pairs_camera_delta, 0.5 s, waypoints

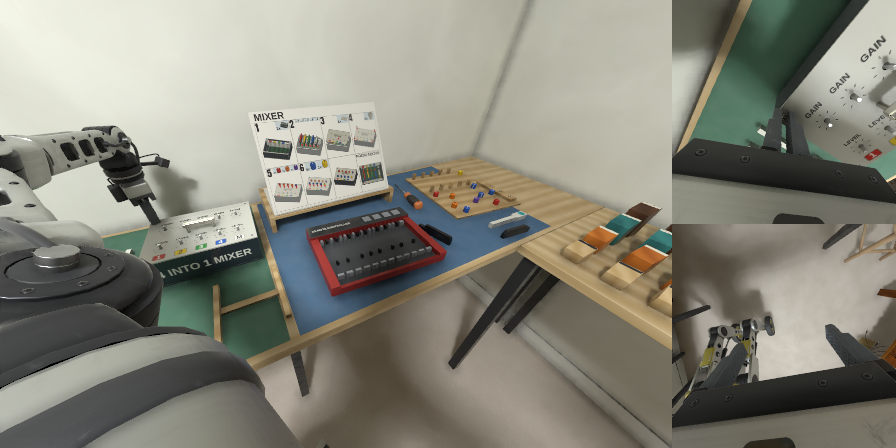R 474 260 5, 0 80 61, 77 39 -51, 110. L -501 -14 615, 0 80 60, 74 41 -53, 8. Base. Head 40 37. Camera 458, 0 -80 -61

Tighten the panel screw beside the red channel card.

R: position x=+0 y=+1 z=+0 rotation rx=+0.0 ry=+0.1 rz=-0.1 | L: position x=+0 y=+0 z=+0 rotation rx=-0.1 ry=+51.1 rz=+38.4 grip=-8 | base forward=+0 left=+0 turn_left=+0.0
